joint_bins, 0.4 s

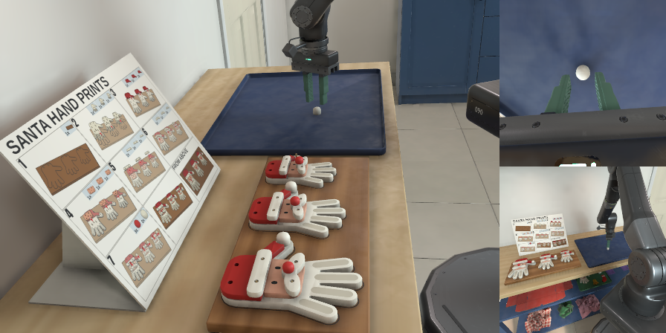R joints 31 52 87 0 41 -68, 459 -321 48, 0 0 -100, 59 -81 0, 32. Torso joints 455. Base. Camera 837 840 497, -14 -88 -46, -97 21 -10

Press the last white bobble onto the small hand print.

128 129 128 128 128 128 73 128 128 128 128
